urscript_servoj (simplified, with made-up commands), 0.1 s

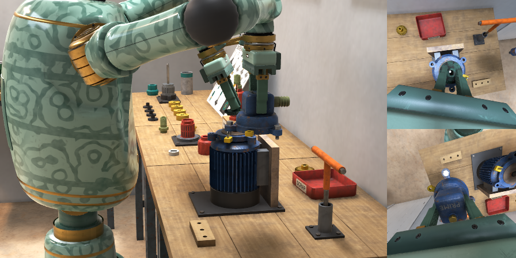R joints 124 54 -104 121 -107 108 -150, 402 -230 305, 0 0 -100, 1 100 0, 54. L joints 124 15 -107 124 103 -79 114, 402 -5 264, 39 -14 -91, -35 -94 0, 21. Torso joints 323. Base. Camera 56 -1556 582, 15 96 -23, 99 -15 -1
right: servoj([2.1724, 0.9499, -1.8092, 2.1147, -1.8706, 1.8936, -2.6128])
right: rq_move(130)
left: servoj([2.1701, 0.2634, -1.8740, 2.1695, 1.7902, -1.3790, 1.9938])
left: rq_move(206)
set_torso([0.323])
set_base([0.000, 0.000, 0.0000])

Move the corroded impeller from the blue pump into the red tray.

right: servoj([2.1800, 0.9452, -1.8055, 2.1108, -1.8663, 1.9019, -2.6155])
right: rq_move(153)
left: servoj([2.1411, 0.3046, -1.8747, 2.1196, 1.7820, -1.3699, 1.8864])
left: rq_move(255)
